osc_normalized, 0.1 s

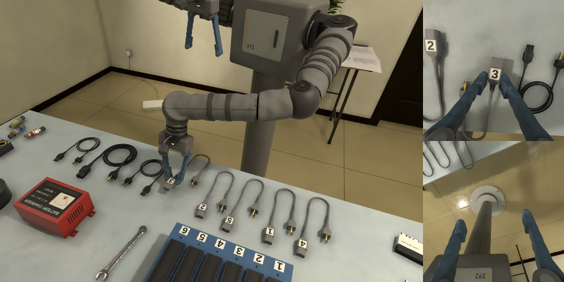R 331 -98 359, -4 0 -100, 15 -99 -1, 114. L 624 45 39, 17 4 -98, 28 -96 1, 24. Camera 1011 527 667, -60 -51 -61, -66 75 3

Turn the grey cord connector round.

[0.027, -0.028, -0.017, -0.014, 0.065, -0.082, -0.73, 0.002, 0.000, 0.152, 0.000, 0.000, 0.000, 1.00]
